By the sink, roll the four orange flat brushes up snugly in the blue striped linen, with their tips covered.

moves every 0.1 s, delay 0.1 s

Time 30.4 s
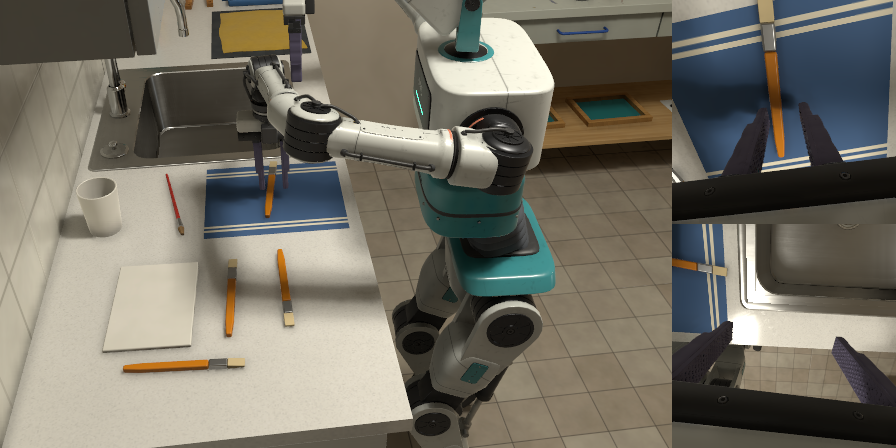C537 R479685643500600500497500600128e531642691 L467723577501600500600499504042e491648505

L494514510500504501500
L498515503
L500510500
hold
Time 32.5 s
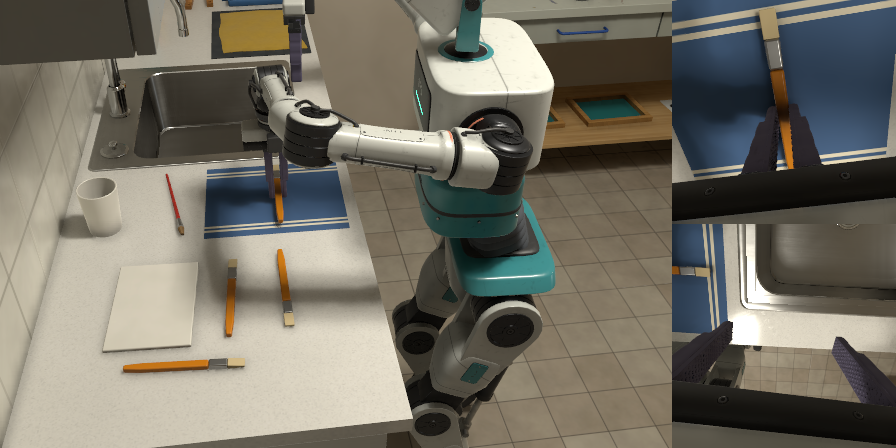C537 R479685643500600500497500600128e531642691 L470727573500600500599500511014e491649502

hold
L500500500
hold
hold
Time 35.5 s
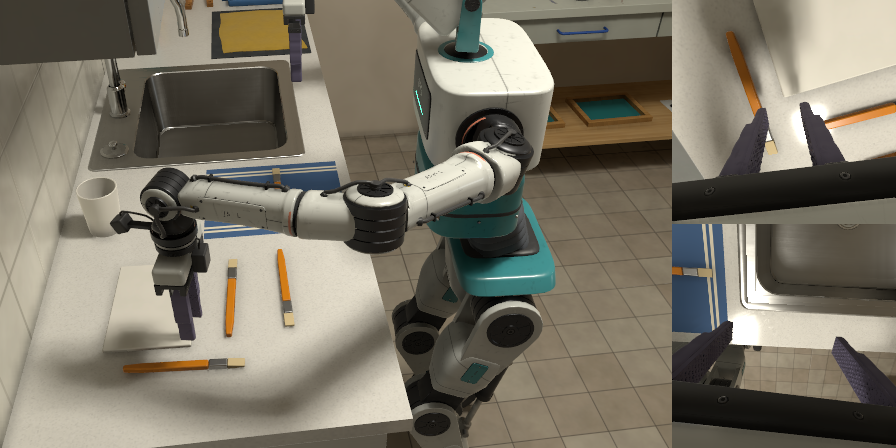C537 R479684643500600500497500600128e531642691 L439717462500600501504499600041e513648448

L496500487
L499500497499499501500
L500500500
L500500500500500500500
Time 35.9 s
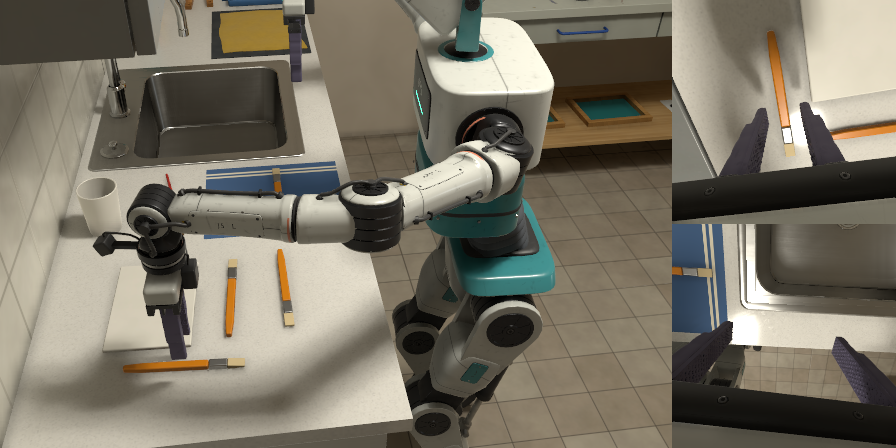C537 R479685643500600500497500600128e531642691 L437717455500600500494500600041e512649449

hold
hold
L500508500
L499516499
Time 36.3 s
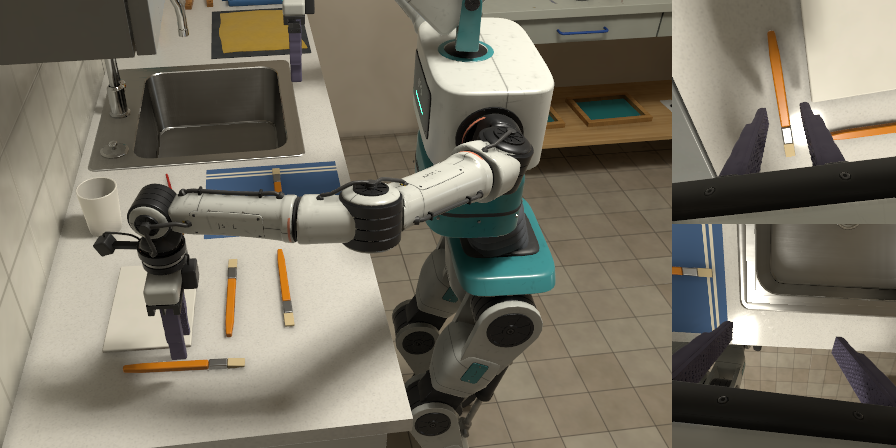C537 R479685643500600500497500600128e531642691 L437717455500600500494500600041e512649449

L499521499
L499522499500500500483
L500519499
L500514500
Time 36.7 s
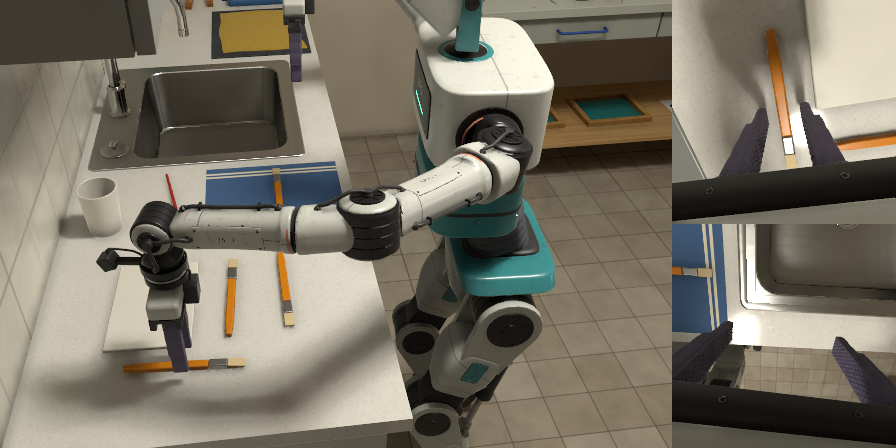C537 R479685643500600500497500600128e531642691 L437725454500600500494500600041e511653449

L500507500
hold
hold
L500500500500500500476
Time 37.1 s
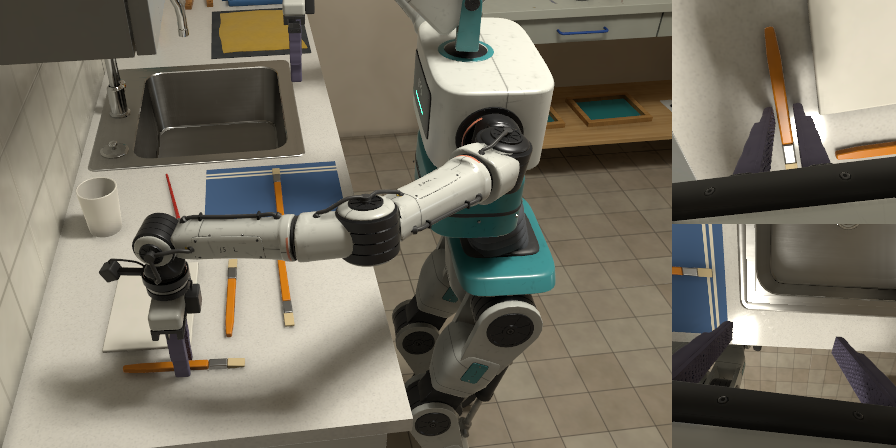C537 R479685643500600500497500600128e531642691 L437729454500600500494500600024e511654449

hold
hold
hold
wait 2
L500485500
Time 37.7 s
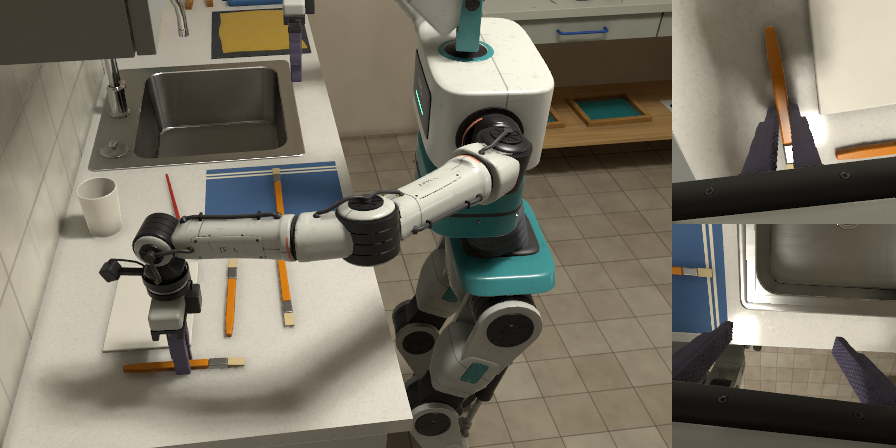C537 R479685643500600500497500600128e531642691 L437729454500600500494500600014e511654449

L501470504500501500500e503485500
L506466518500506500500e506482498
L511471532500512500500e506484497
L514483542500515500500e504488498
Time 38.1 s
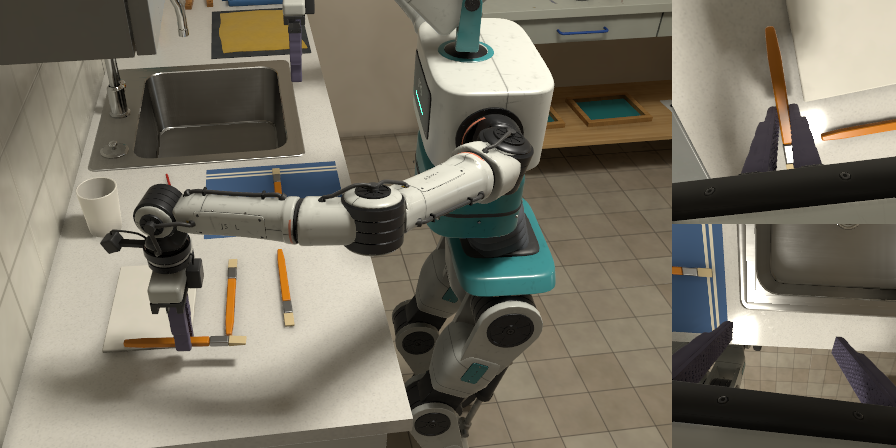C537 R479685643500600500497500600128e531642691 L439717460499600500501500600014e513649448

L516495549500517499500
L516500551501518499500
L516500552501518499500
L517500552501518500500
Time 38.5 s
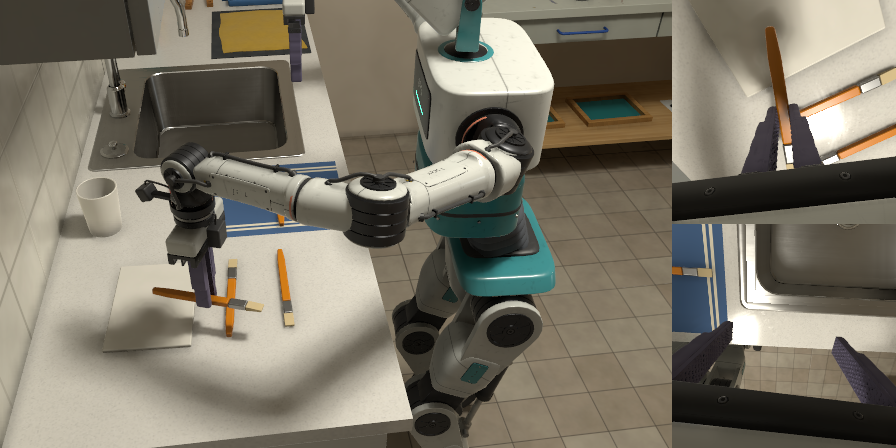C537 R479685643500600500497500600128e531642691 L446715481500600500527500596014e514646448

L517500552501518500500e492494510
L517500551501518499500
L517500551500518499500
L517500551500518500500
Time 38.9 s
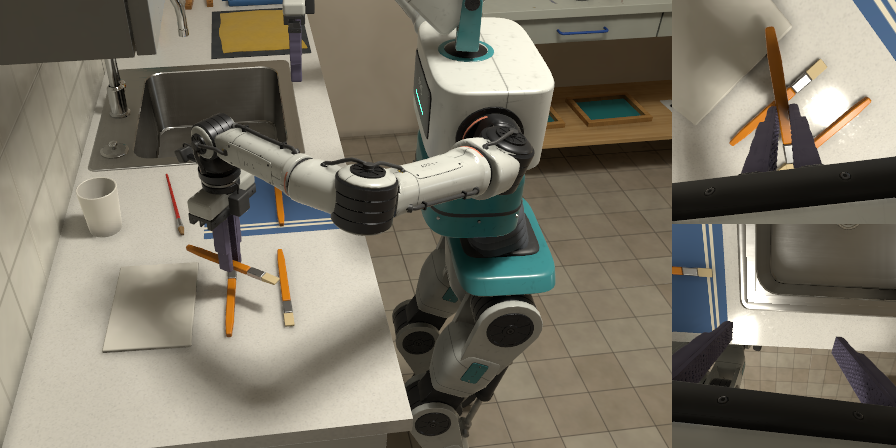C537 R479685643500600500497500600128e531642691 L454714504500600500553500585014e510644453

L517500551501518500500e485495522
L517500552501518500500
L517500552501518500500
L516500551500518499500
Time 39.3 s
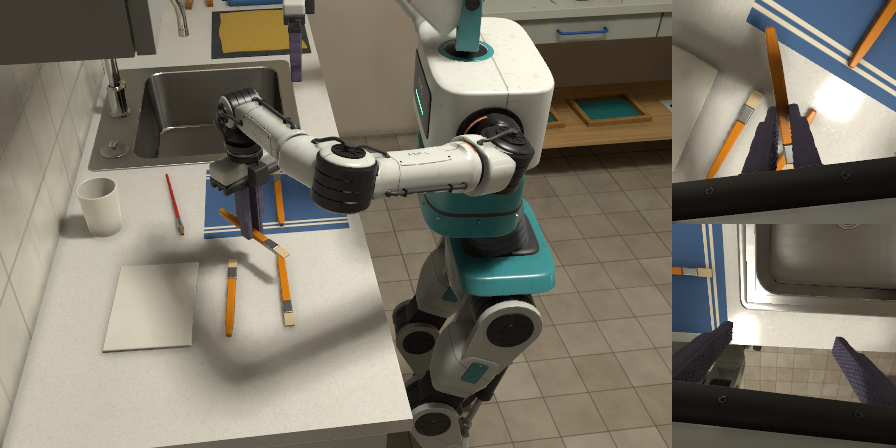C537 R479685643500600500497500600128e531642691 L461715527500600500574501567014e503642463

L516500551500518499500e485497534
L517500551501518500500e487496535
L517499551501518501500e488498537
L516499551501518500500e489500540
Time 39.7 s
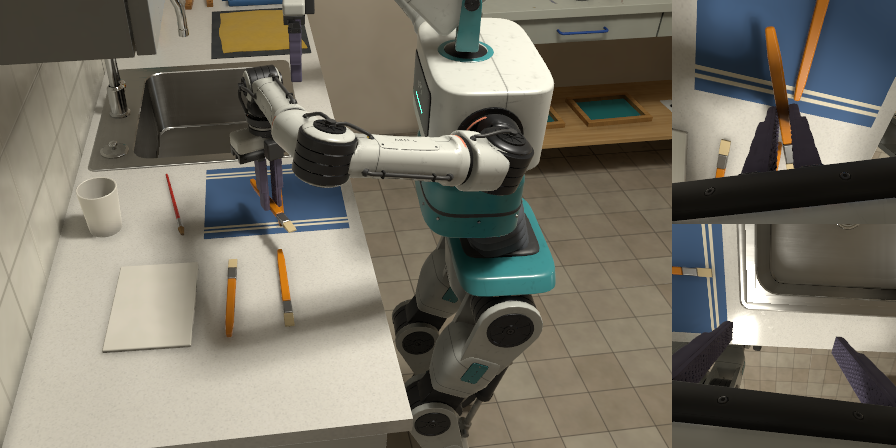C537 R479685643500600500497500600128e531642691 L469715550500600499590500543014e496641478

L516501551501517500500e491502542
L516506549501518500500e493505542
L515512544501517500500e495508539
L509522529501510500500e496513527
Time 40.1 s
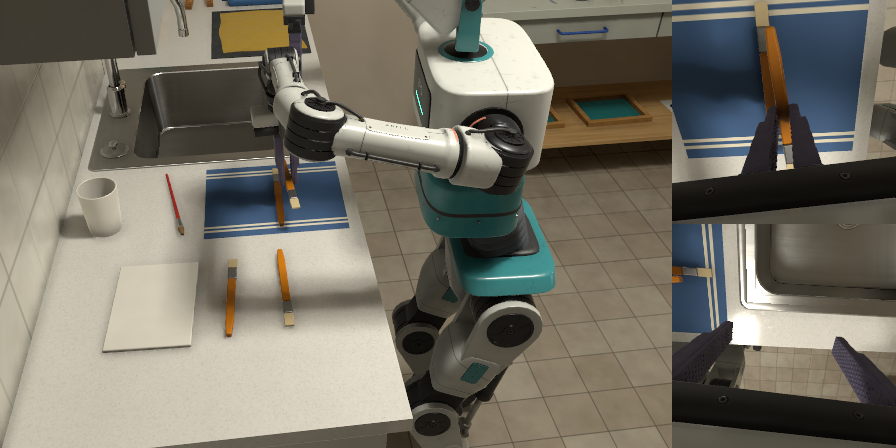C537 R479685643500600500497500600128e531642691 L477716572500600499599500517014e492642497

L504531513e497515512
L501527503
L500518500500500500510
L500508500500500500507
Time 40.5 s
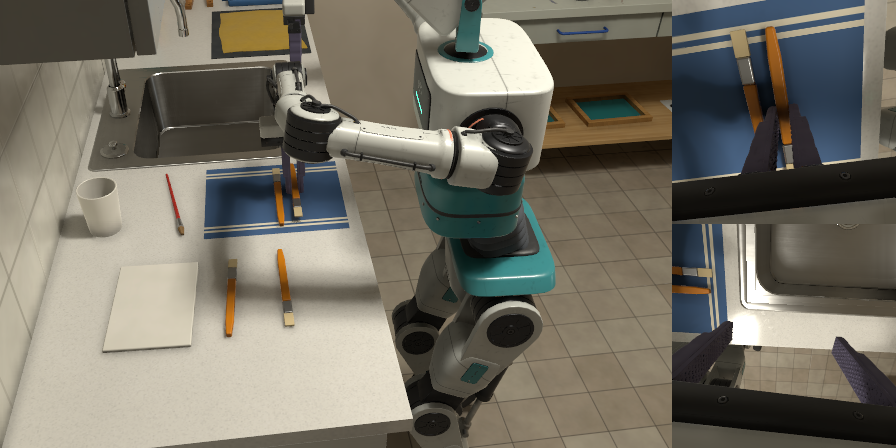C537 R479685643500600500497500600128e531642691 L478728578500600500599500511014e491648505

hold
hold
hold
hold
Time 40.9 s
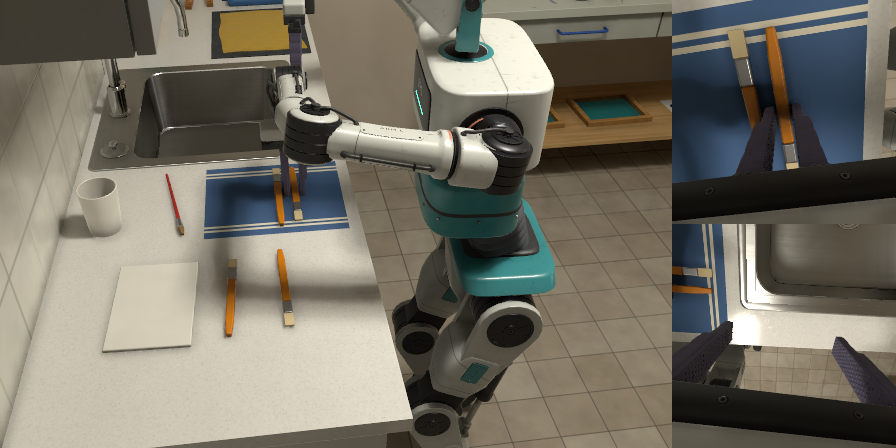C537 R479685643500600500497500600128e531642691 L478729578500600500599500511021e491649505

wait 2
L500485500
L500470497500500500504
L500467483
L499473467500500500507
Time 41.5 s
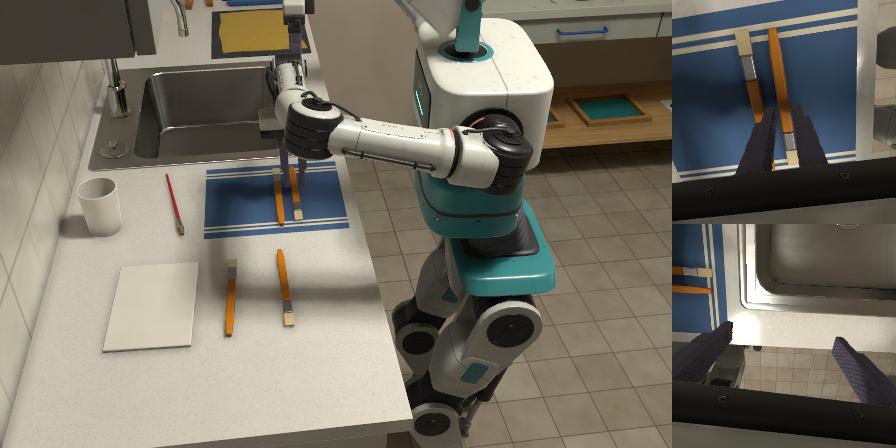C537 R479685643500600500497500600128e531642691 L478720577500600500599500511021e491646504

L499486454e507488456
L499497448500499500510
L499501446
L499502445499500499507
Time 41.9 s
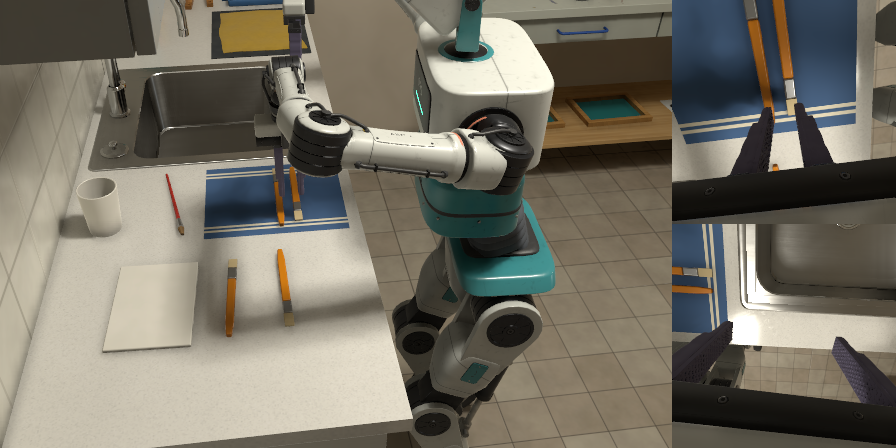C537 R479685643500600500497500600128e531642691 L478715556499600501599501512031e494641485

L499502445499500499500
L498502446499499500503e522503456
L498502446e525503458
L499502446499499499503e528504459
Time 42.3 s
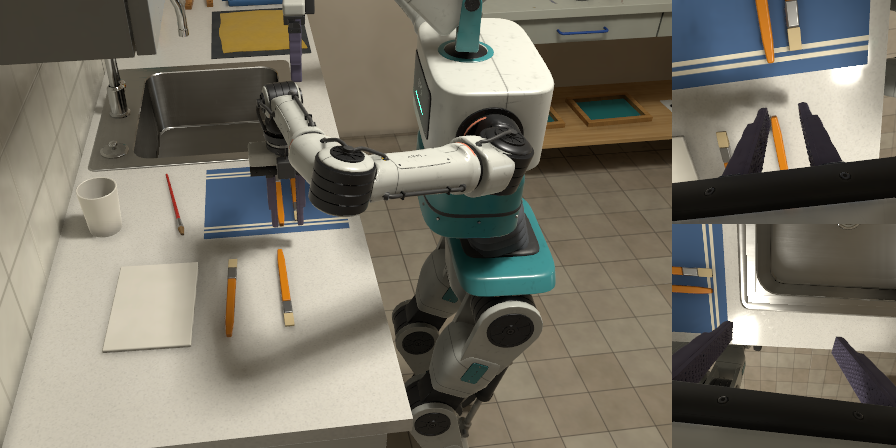C537 R479685643500600500497500600128e531643691 L477716531499600501599501513038e503643463

L499502445e530506462
L499501448e530507467
L499501459e525505475
L499501472
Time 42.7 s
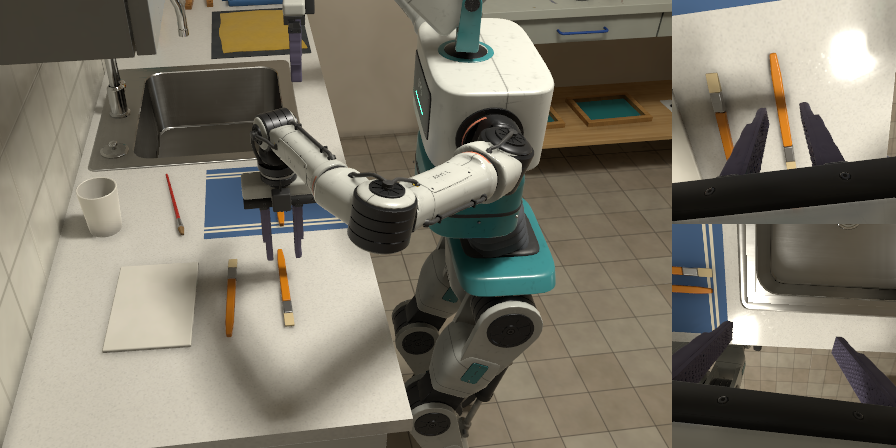C537 R479685643500600500497500600128e531643691 L476717508500600501599500513041e516646446

L499501485
hold
L500500500
hold
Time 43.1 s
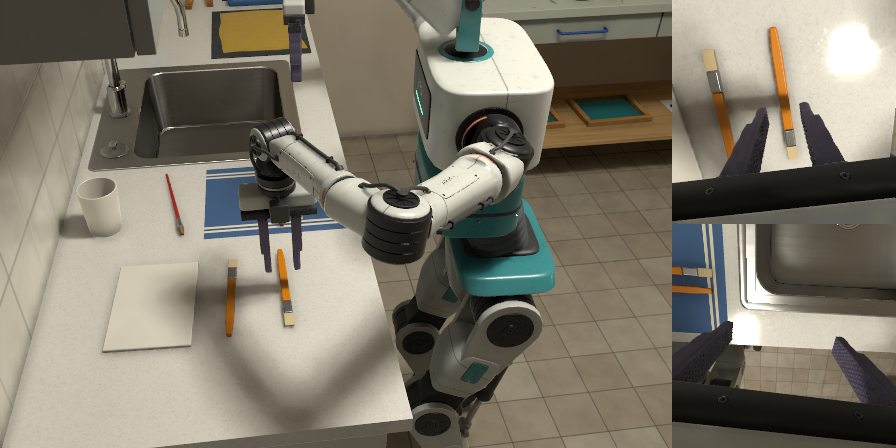C537 R479685643500600500497500600128e531642691 L476717502500600500599500513041e520647442

L500501500
L500508500
L500516501
L501520501
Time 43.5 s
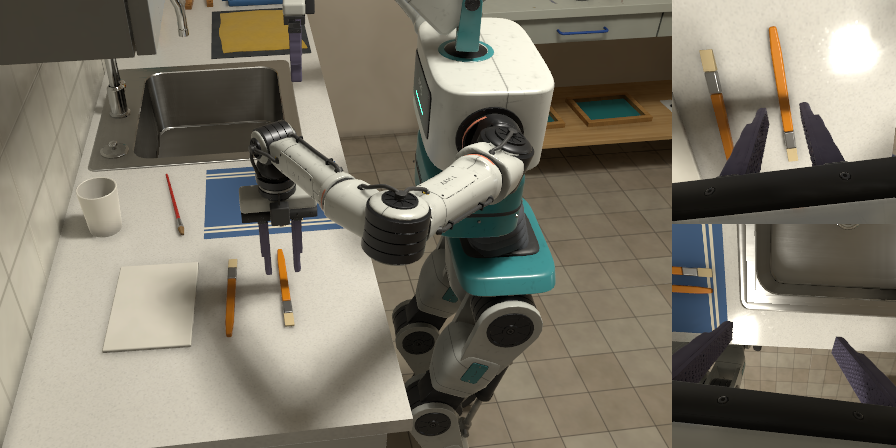C537 R479685643500600500497500600128e531642691 L476719502500600500599500513041e520648442

L501521500500500501483
L501518500
L500514500
L500508500
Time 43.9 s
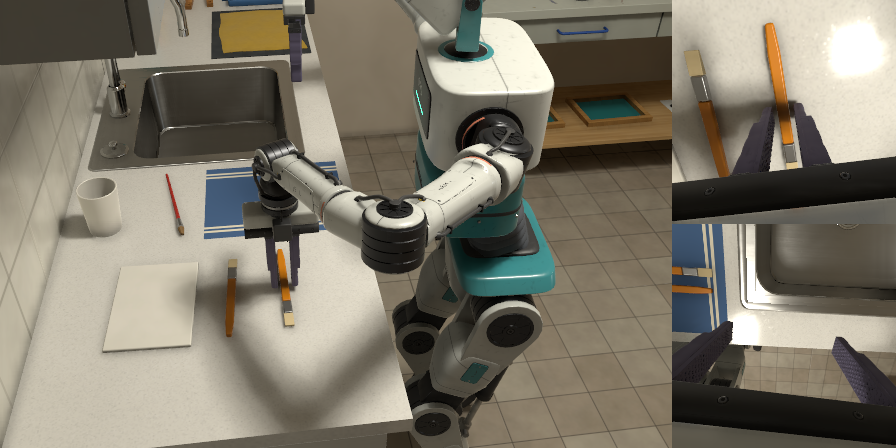C537 R479685643500600500497500600128e531642691 L476728503500600500599500513024e520651442

hold
hold
L500499500500500500476
hold
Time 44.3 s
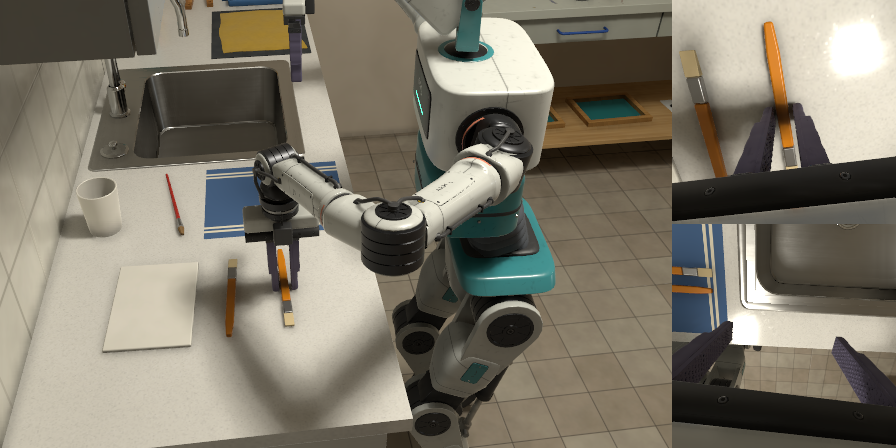C537 R479685643500600500497500600128e531642691 L476729503500600500599500513015e519652442

hold
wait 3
L499487501
L499474503e500488502
L499468513e494483508
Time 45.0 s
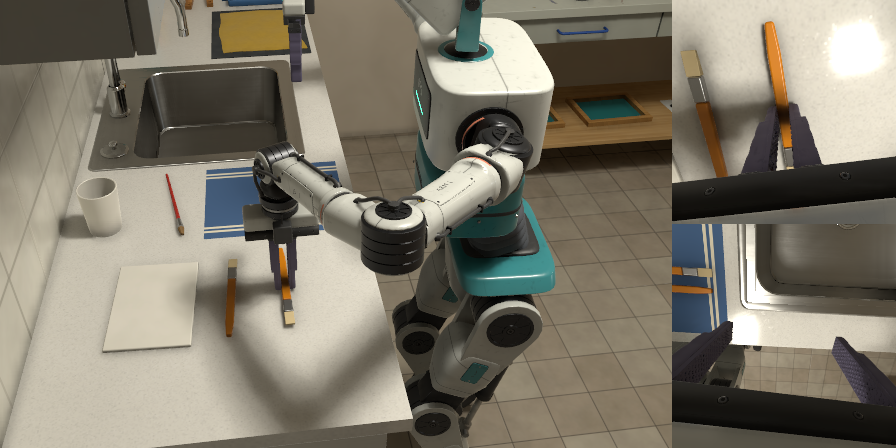C537 R479685643500600500497500600128e531642691 L476727503500600500599500513014e519652442

L498469526e485483516
L496480538e476487525
L495493546e471492532
L495499549e472494535
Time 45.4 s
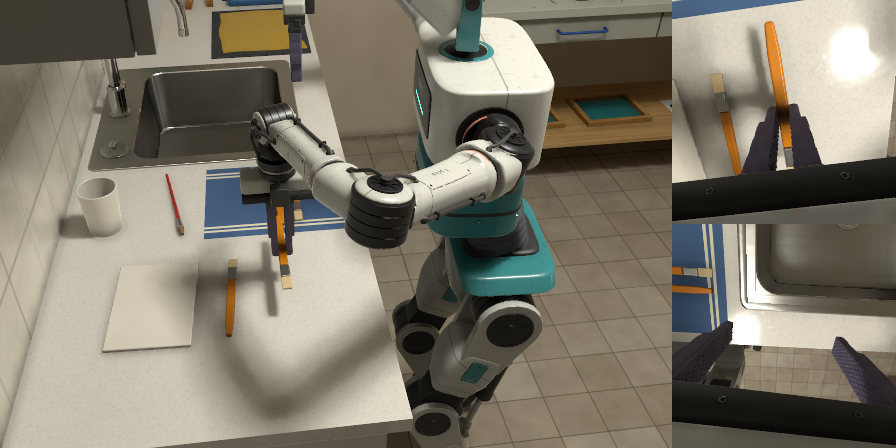C537 R479684643500600500497500600128e531642691 L475714513500600499599500513014e513645449

L495500549501501500500e474495537
L495500549e476497539
L495500550e479498540
L495500550e482498541
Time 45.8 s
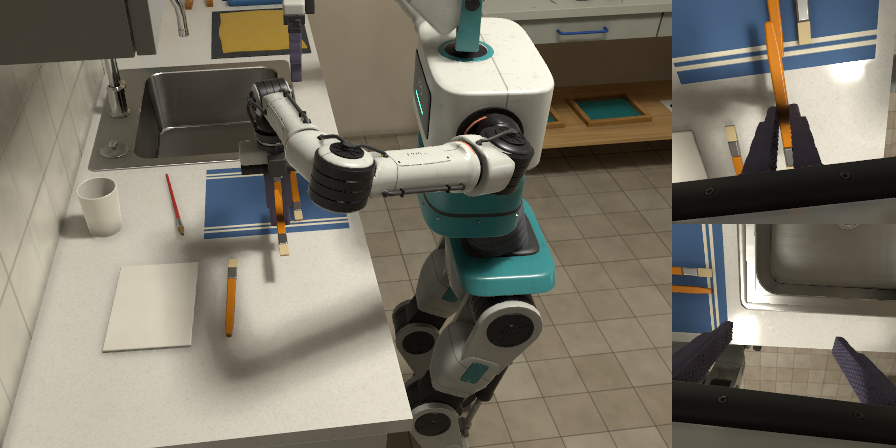C537 R479684643500600500497500600128e531642691 L473714535500600499599500513014e501642466

L495500549501501500500e484499543
L495500549
L495501548501501501500
L495504547
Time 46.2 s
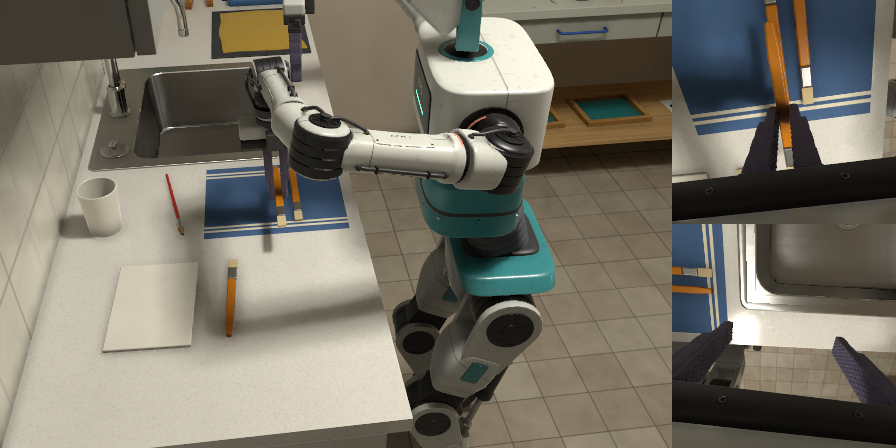C537 R479684643500600500497500600128e531642691 L471714558501600500599499512014e494642487

L495509543
L497518530e497509530
L498525515e498510515
L499523505
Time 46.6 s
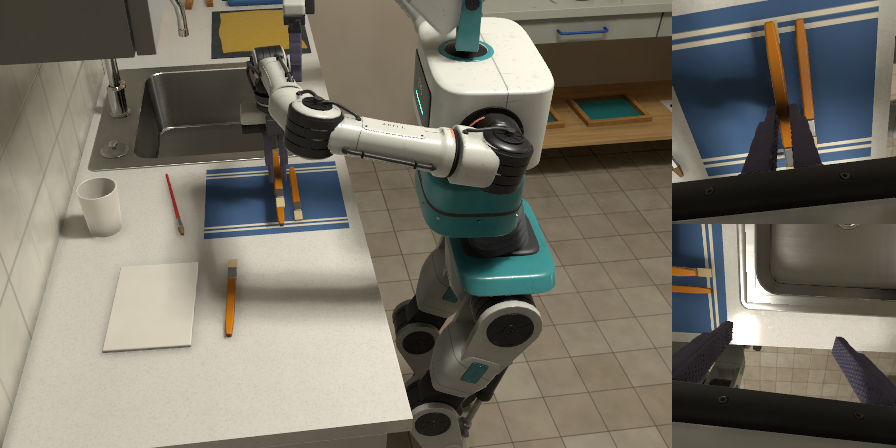C537 R479685643500600500497500600128e531642691 L470719576501600500599499511014e491645504

L500515500500501500510
L500507499500501500507
L500502500
hold
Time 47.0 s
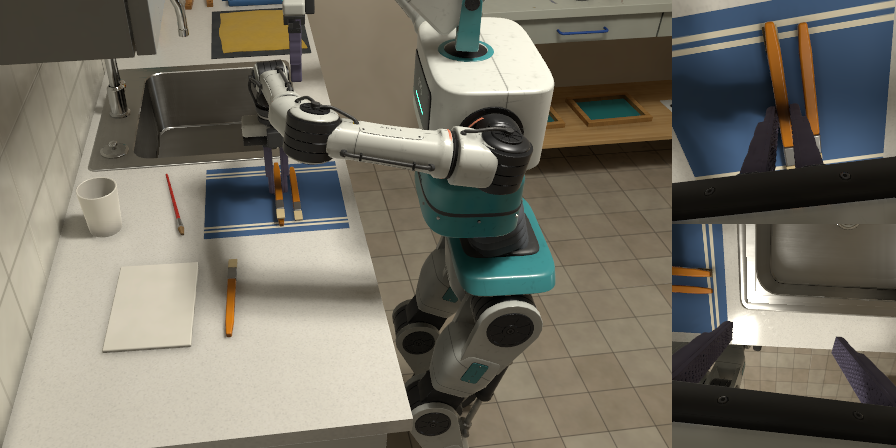C537 R479685643500600500497500600128e531642691 L470726577500600500599500510024e491649506

hold
hold
hold
hold
L499487499
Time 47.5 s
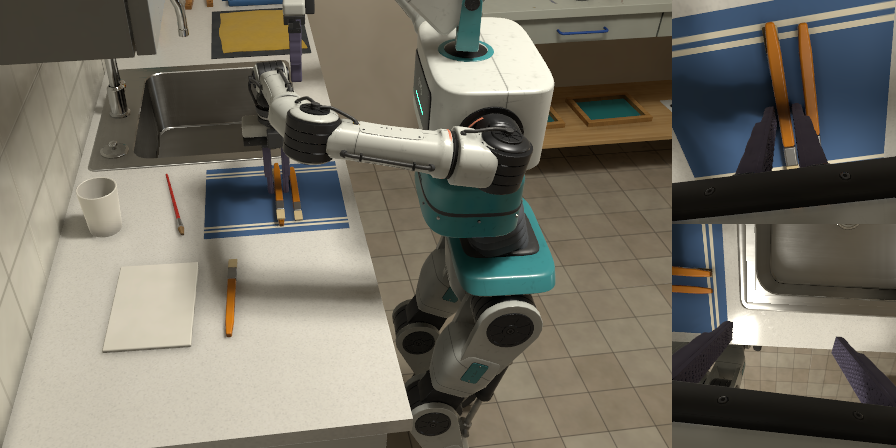C537 R479685643500600500497500600128e531642691 L469726577500600500599500510021e491649506

L499474495500500500504
L496474481
L493481465500500500506e504487468
L490490455
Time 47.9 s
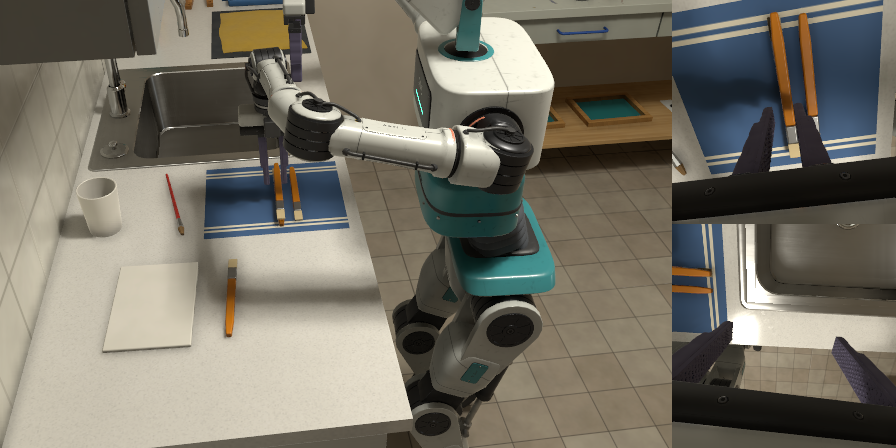C537 R479685643500600500497500600128e531642691 L468716571500600500599500510027e491645502

L489498452500501500503
L490502451
L490502450499501500503
L490501450e512499465
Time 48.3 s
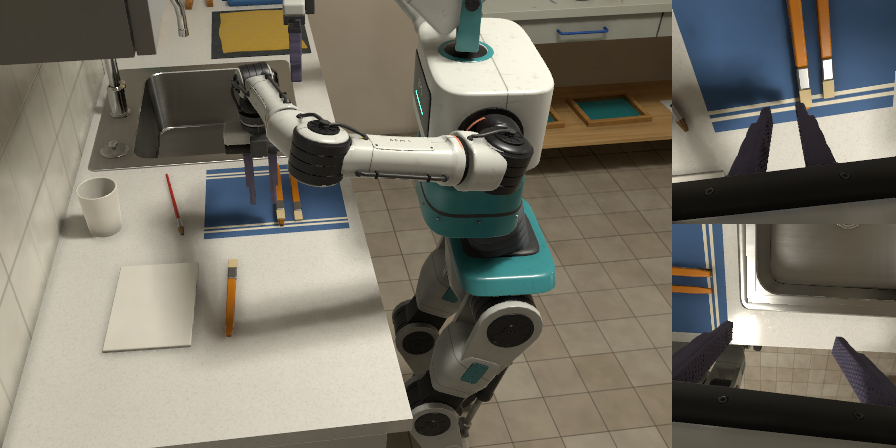C537 R479685643500600500497500600128e531642691 L463715550500600501600500509033e494644483

L490502451
L489501451
L490502450499501499505
L490501451
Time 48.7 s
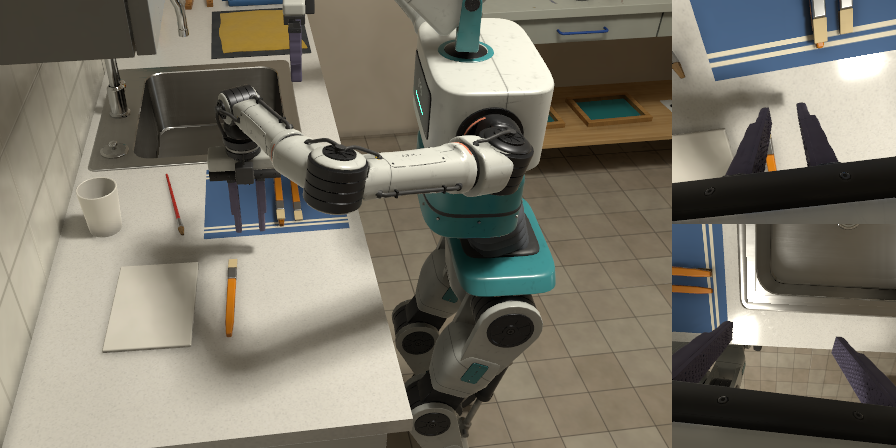C537 R479685643500600500497500600128e531643691 L458716527500600500600500509038e500645467

L490501451e517502474
L489501451500501500500e517500477
L490501454500501500504
L492501464
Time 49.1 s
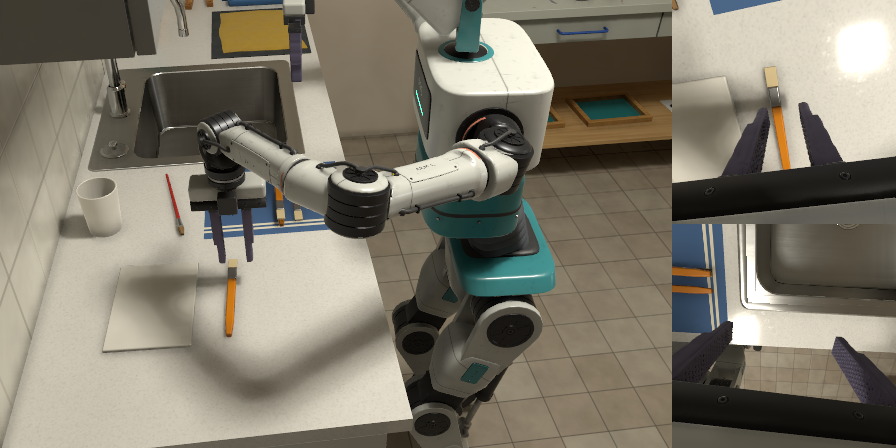C537 R479685643500600500497500600128e531643691 L454716505500600501600500507042e508647455

L495501475
L497501487
hold
hold
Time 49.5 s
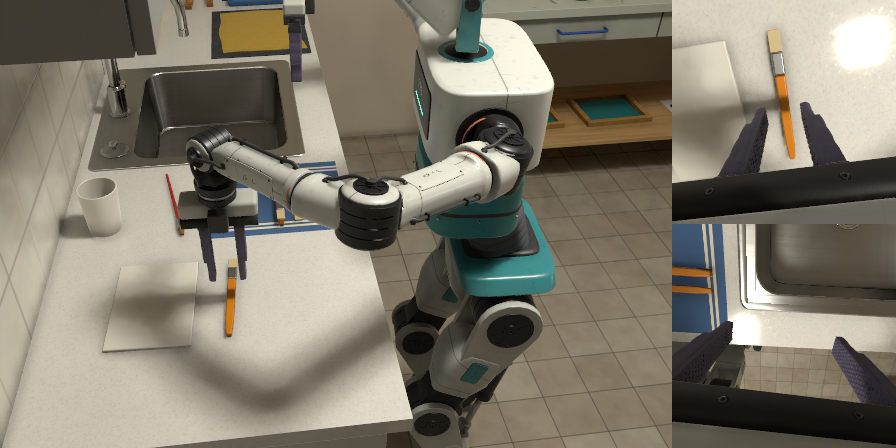C537 R479685643500600500497500600128e531643691 L452717496500600501600500507042e511648450

hold
L501508500
L501516500
L500521500
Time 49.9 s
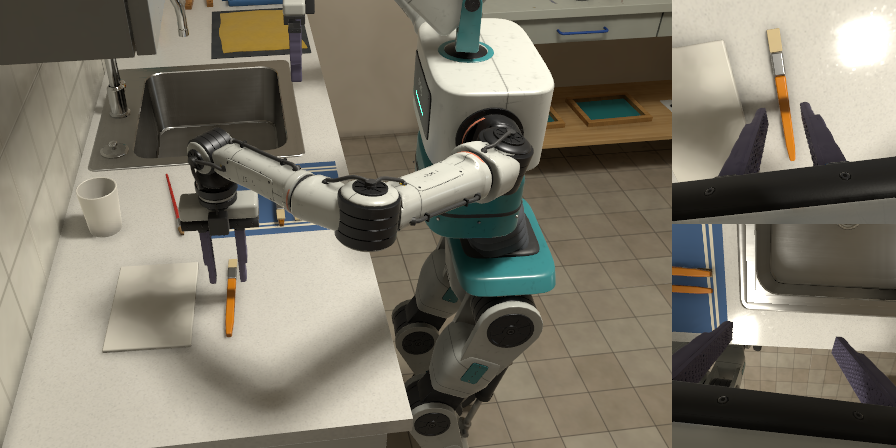C537 R479685643500600500497500600128e531643691 L452719496500600500600500507042e511649450

L500521500500500500482
L501519500
L501514500
L500507500500500501500
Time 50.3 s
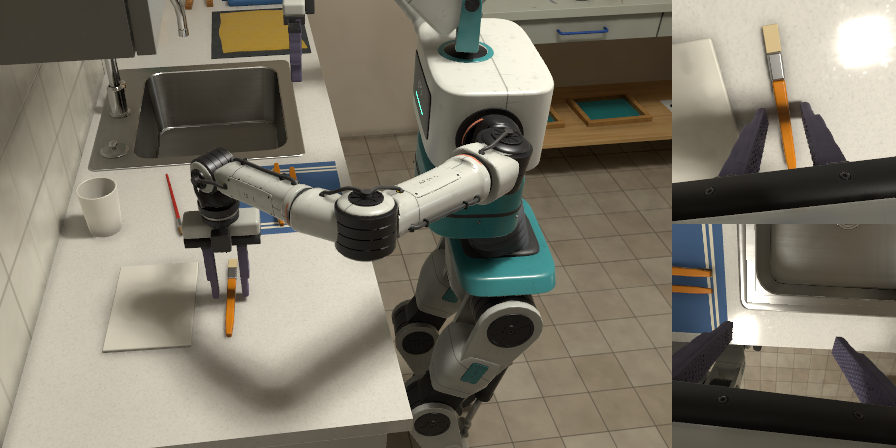C537 R479685643500600500497500600128e531643691 L452728496501600500600499507042e511653450

L500502500
hold
L500500500500500500476
hold
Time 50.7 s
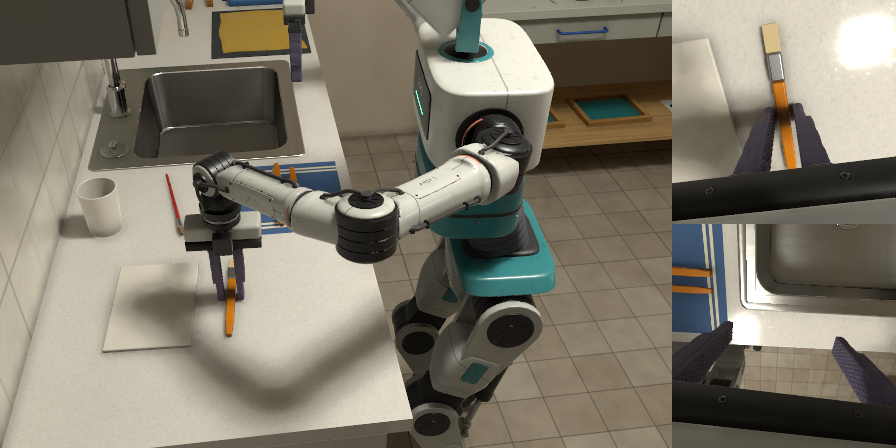C537 R479685643500600500497500600128e531643691 L452729496500600500600500507015e511654450

hold
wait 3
L500485501e500491501
L501471504e500485502
L505466517e498482506
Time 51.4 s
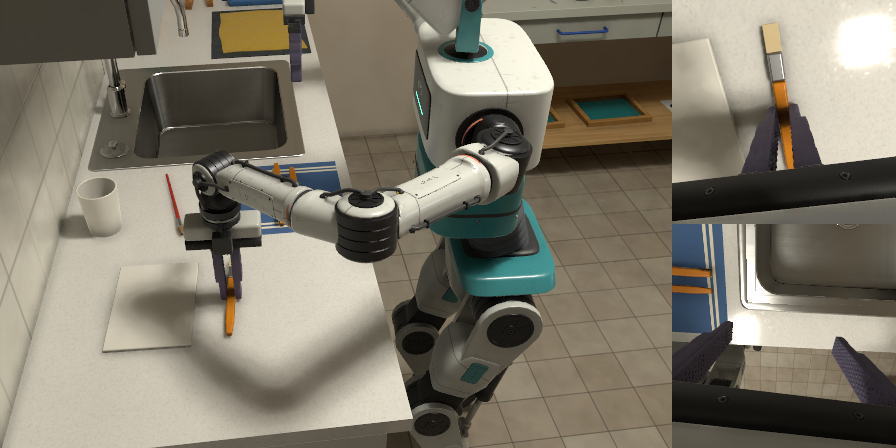C537 R478684643500600500497500600128e531642691 L452727496500600500600500507014e511652450

L510470531
L514482542500499499500
L516494549
L516500551
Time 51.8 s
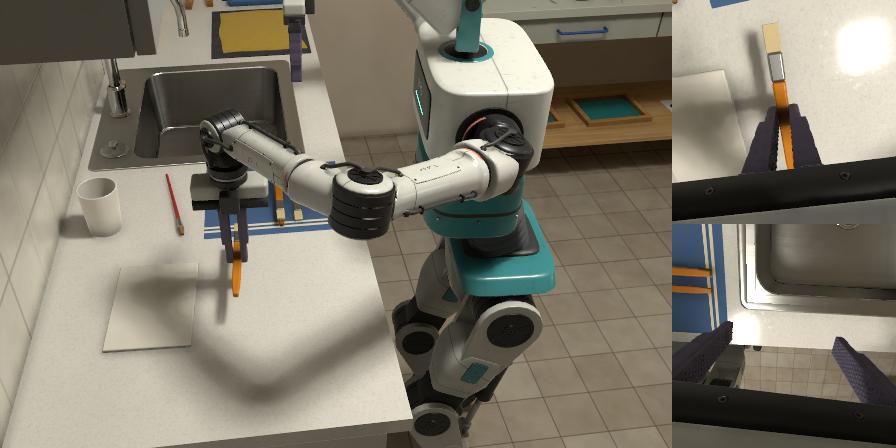C537 R479685643500600500497500600128e531642691 L456714509500600500600500508014e508646454

L516500551e484494526
L517500551500499500500e484493529
L517500551e484495532
L516500552501499500500e485496534
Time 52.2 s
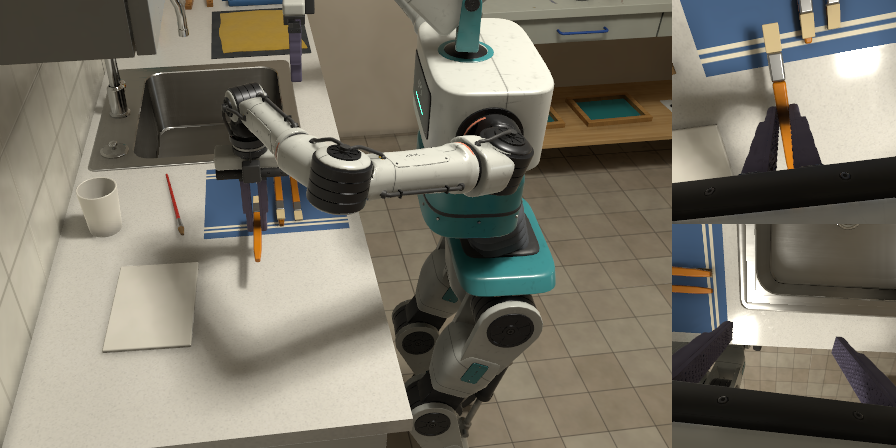C537 R479684643500600500497500600128e531642691 L464714531500600499600500509014e501643467

L516500552e487497535
L516500551e488497539
L516500551
L516501551500499500500
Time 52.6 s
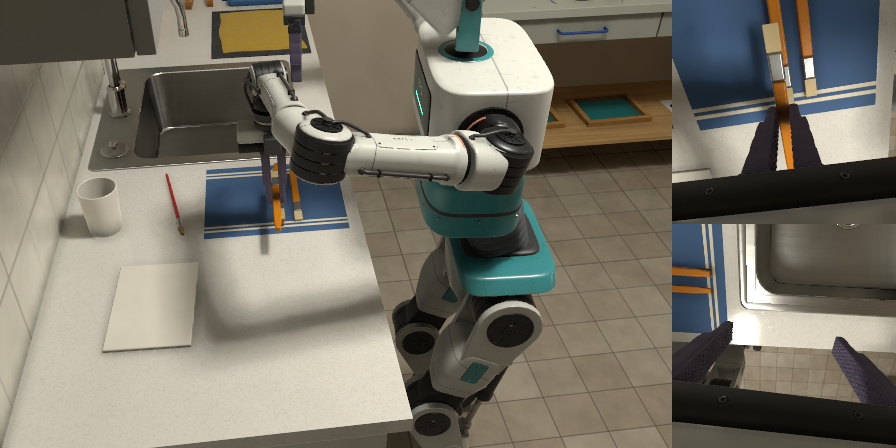C537 R479685643500600500497500600128e531642691 L471714555500600500600500510014e494642484

L516506547
L511517534
L506527520e497512518
L503525509e498511507
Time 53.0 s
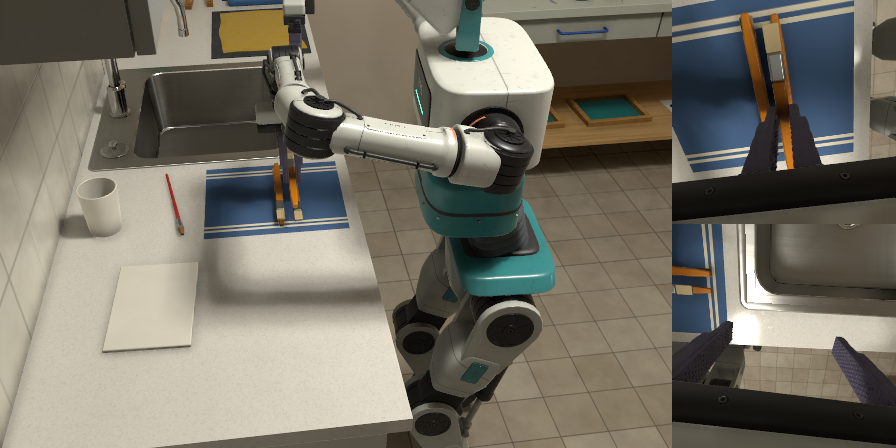C537 R479685643500600500497500600128e531642691 L478718574500600499599500511014e492644501

L501516502501500501510e499506500
L500508499501500500507
hold
L499500500500500500500
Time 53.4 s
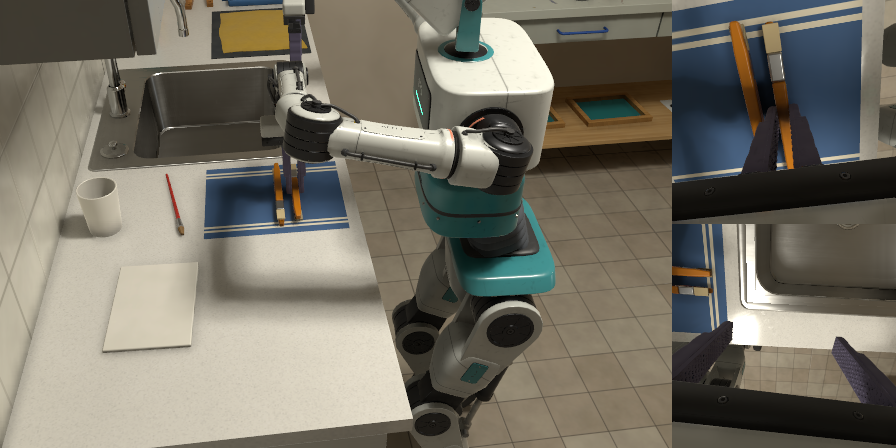C537 R479685643500600500497500600128e531642691 L479726576500600500599500511014e491647503

hold
L500500500
hold
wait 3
L499492500500500500504
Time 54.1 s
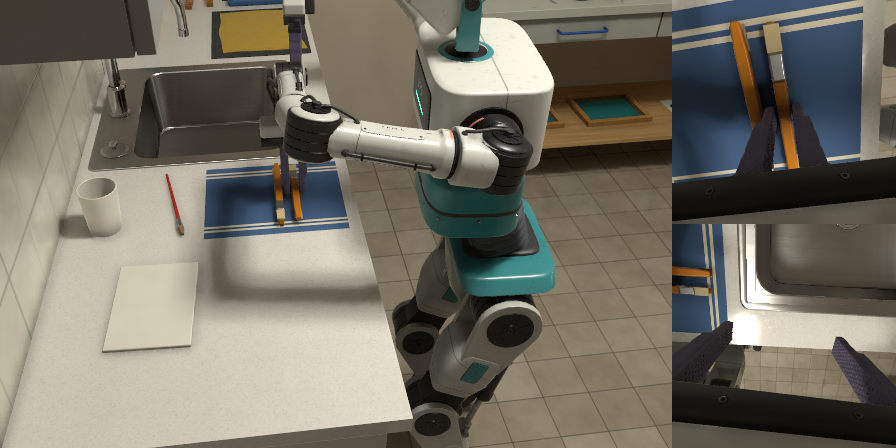C537 R479685643500600500497500600128e531642691 L479726576500600500599500511021e491647503

L498486500500500500527
L495489500
L492496500500500500540
L491499501500500500540
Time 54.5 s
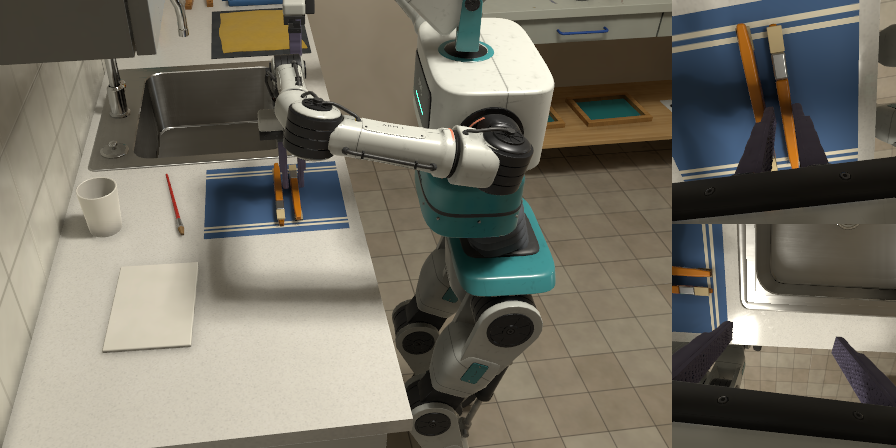C537 R479685643500600500497500600128e531642691 L477722576500600500599500511032e491646503

L492500501
L495500500
L498500500
hold
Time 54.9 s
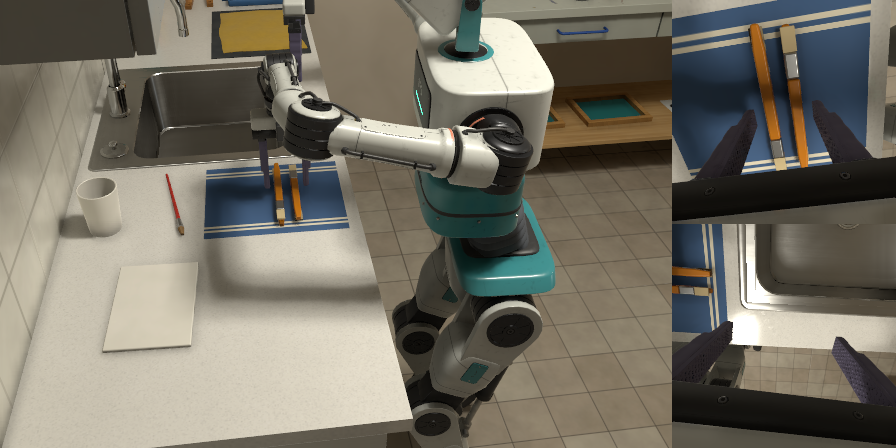C537 R479685643500600500497500600128e531642691 L474722577500600500599500510072e491646504

hold
L500507500500500500497
L500515500
L500517500
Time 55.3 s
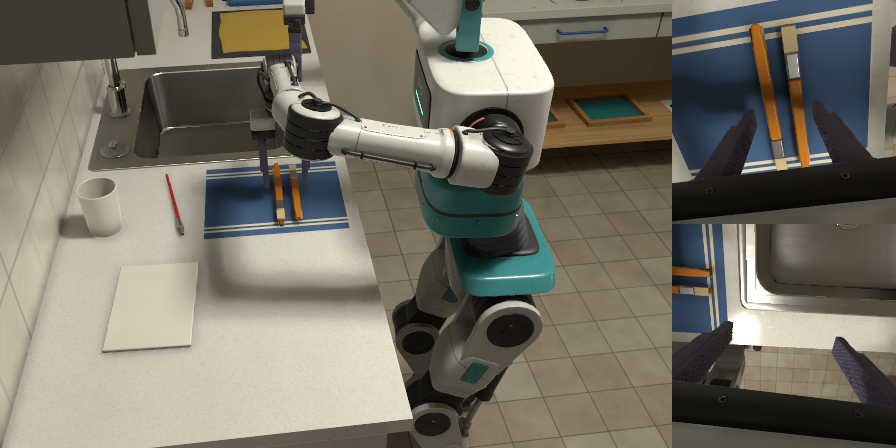C537 R479685643500600500497500600128e531642691 L474723577500600500599500510072e491647504

L500514500
L500508500
hold
hold
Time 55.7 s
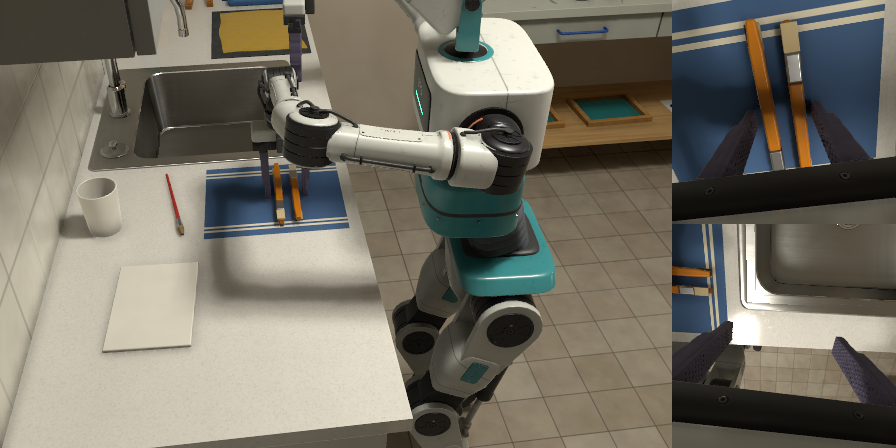C537 R479685643500600500497500600128e531642691 L474729577500600500599500510069e491650504

L500500500500500500485
hold
L500500500500500500488
hold
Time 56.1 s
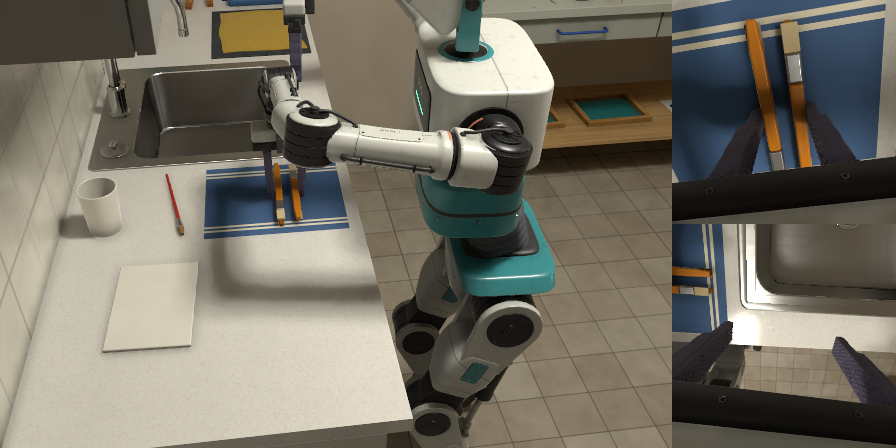C537 R479685643500600500497500600128e531642691 L474729577500600500599500511054e491650504

L500500500500500500490
hold
hold
hold
R505508491500509500489 L500494500500500500512
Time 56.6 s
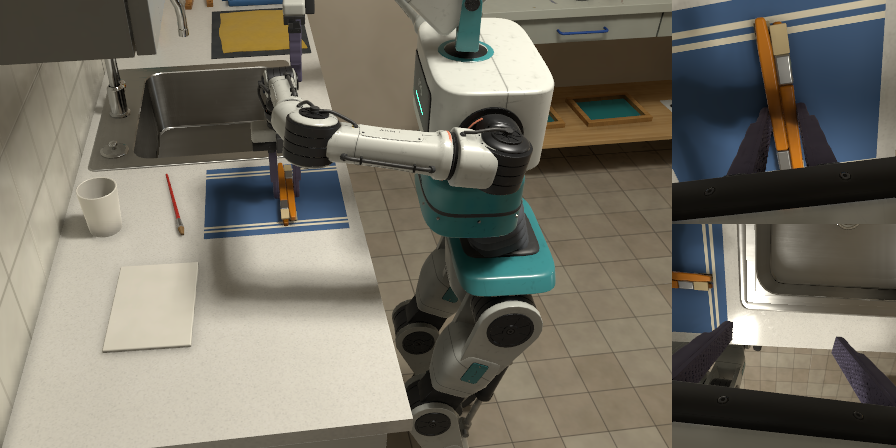C537 R479685643500600500497500600128e531642691 L474729577500600500599500511032e491650504

R510516481500520500472 L501488500500500500511e502489499
R514521475500526500500 L504482498e502487497
R516524471500530500460 L510479495500500500496e502488492
R517526470500532500466 L520485488e502490485
